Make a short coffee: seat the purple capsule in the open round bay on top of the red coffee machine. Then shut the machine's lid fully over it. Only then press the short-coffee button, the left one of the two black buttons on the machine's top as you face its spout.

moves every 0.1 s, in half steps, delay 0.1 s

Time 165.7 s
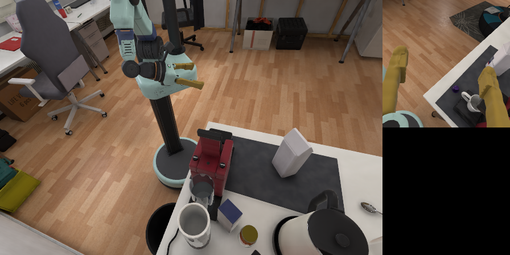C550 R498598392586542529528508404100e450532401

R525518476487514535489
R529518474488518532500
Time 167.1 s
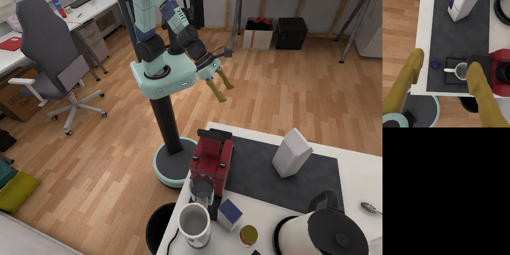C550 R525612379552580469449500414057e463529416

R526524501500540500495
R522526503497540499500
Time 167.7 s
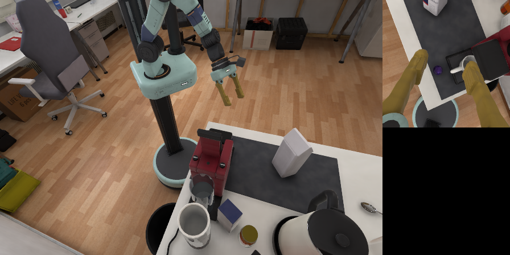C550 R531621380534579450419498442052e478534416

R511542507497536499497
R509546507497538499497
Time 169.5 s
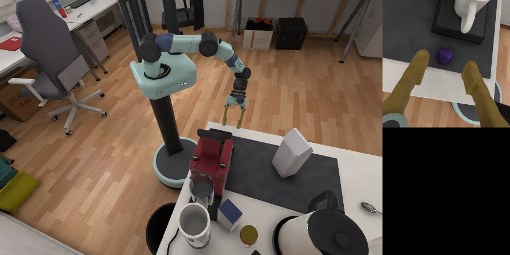C550 R531663385477575438406500534049e508584421

R493514486
R486526473
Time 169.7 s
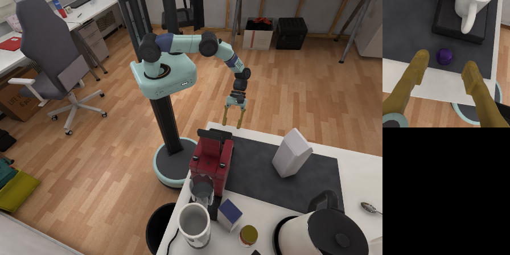C550 R531664384477575438406500534049e508584421

R483534470
R486534473
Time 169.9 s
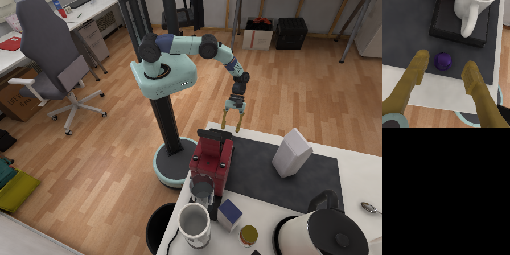C550 R529667381477575438406500534049e508585420

R491532482
R495528487
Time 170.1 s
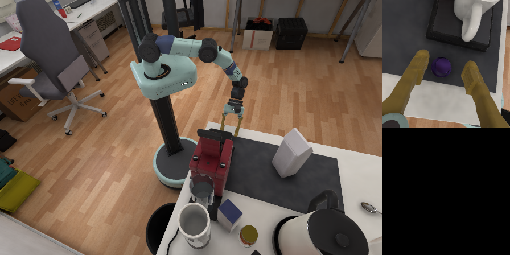C550 R528671378477575438406500534049e508588418

R498518494
hold
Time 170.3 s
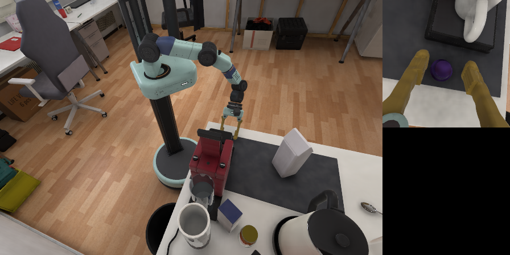C550 R527674377477575438406500534049e507591417

hold
R500500500500500500460
R500500500500500500460
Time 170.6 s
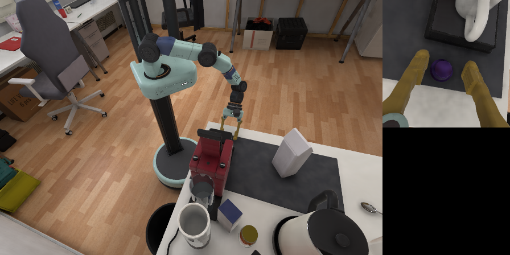C550 R527674377477575438406500534049e507592417

R500500500500500500460
hold
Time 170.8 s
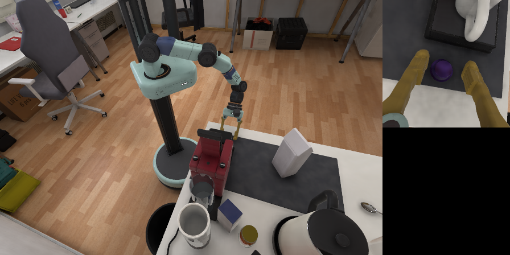C550 R527674377477575438406500534041e507592417

R500500500500500500470
hold
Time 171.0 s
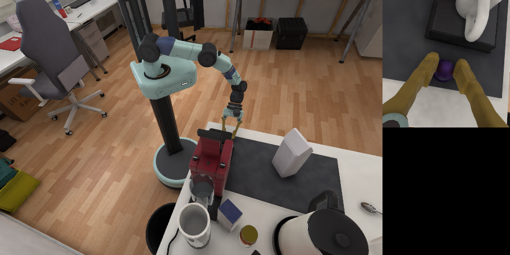C550 R527674377477575438406500534023e507592417

hold
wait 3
R503478509500498500500
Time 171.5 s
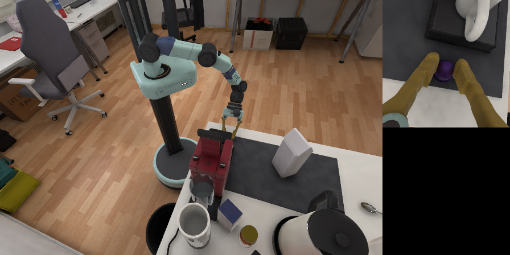C550 R527674377477575438406500534023e507592417

R509452518502496499500
R509424518502494499500
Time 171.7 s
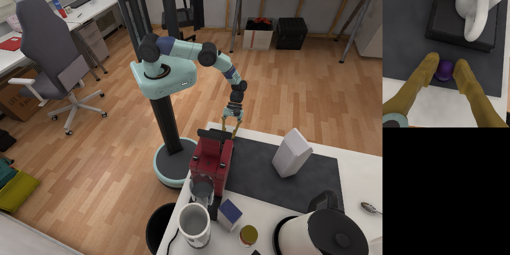C550 R528671378478575438406500533023e508586418

R505406513503494501500
R499396503501492502500
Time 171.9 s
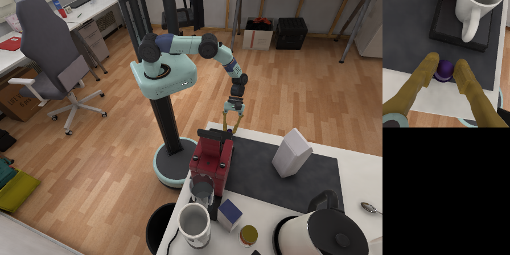C550 R529665380480576438405500531023e508581419

R492394490501492502500
R485398478500492500500
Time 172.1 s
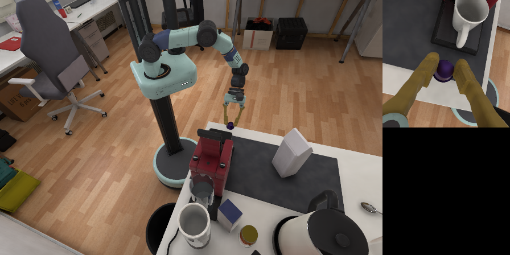C550 R529653381482576438404500528023e506570419

R479400467498490501500
R473406455496490501500
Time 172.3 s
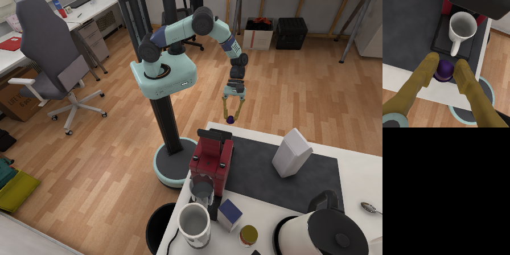C550 R528640378486577438403501523023e500555417

R467412446496492501500
R462422437496492501500
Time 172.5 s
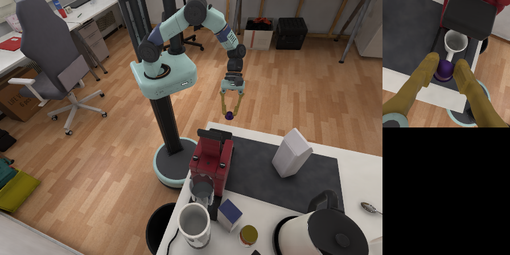C550 R525632374488577437402501520023e497550416

R457436428496492501500
R453454419496494501500
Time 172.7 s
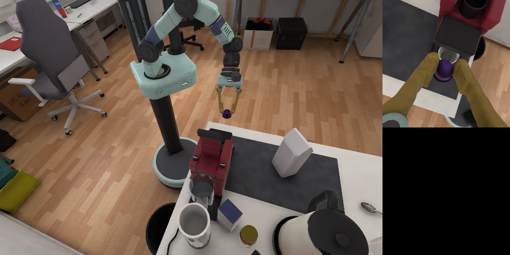C550 R520622366491576436401501516023e488541412

R455470417497496503500
R463484433495498504500
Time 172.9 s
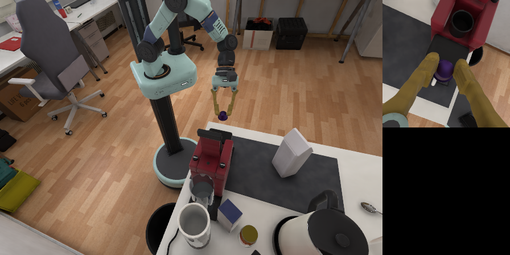C550 R517618360492576436401501514023e485540410

R474492452
R487496475
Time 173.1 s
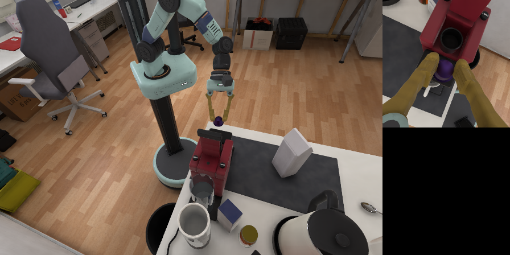C550 R512616351491575435401500513023e482539406

hold
hold
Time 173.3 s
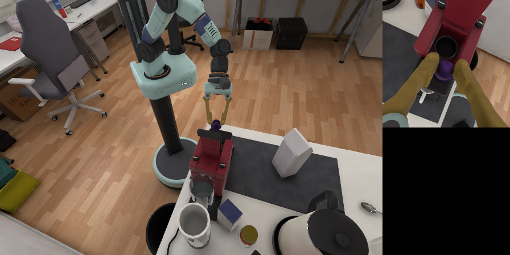C550 R511616349491575434401500513023e482539406

R498500501500498500500
hold
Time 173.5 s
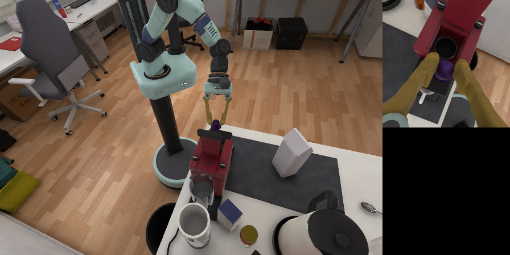C550 R511616349491575434401500513023e482539406

hold
R497506475
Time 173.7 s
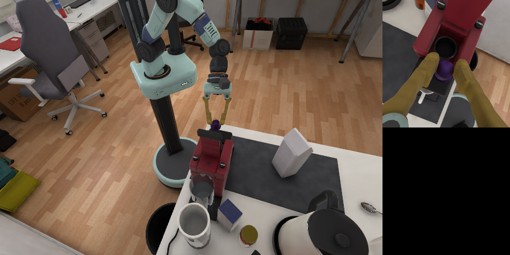C550 R511616349492575434401500512023e482538406

R495512453
R493516445
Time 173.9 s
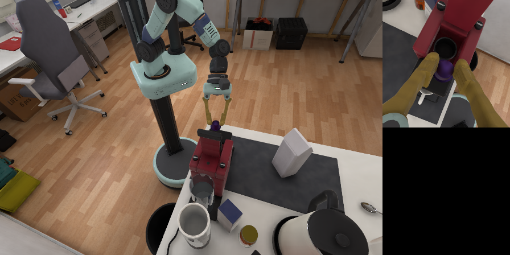C550 R510616347492575434401500512023e482539405

R494516449
R496520465
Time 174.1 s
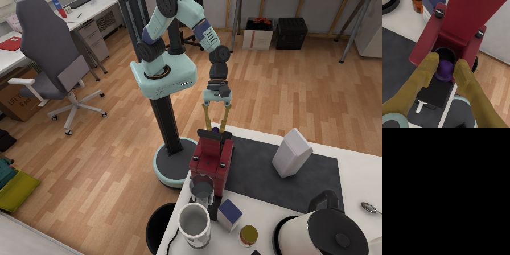C550 R510618341491575434401500513023e483541401

R498524484
R499524496
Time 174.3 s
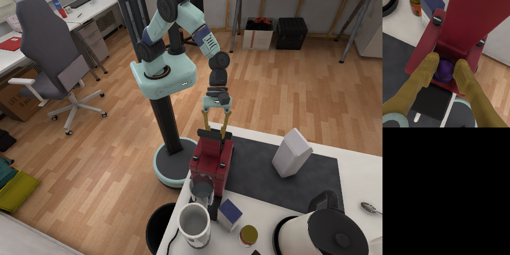C550 R509621337491575434401500513023e484544398

R500522500
R500520500
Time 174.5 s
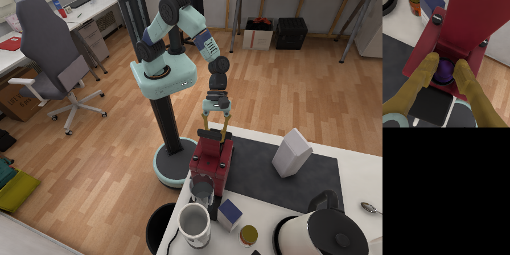C550 R509624336492575434401500512023e485545397

R500516500
R500508500
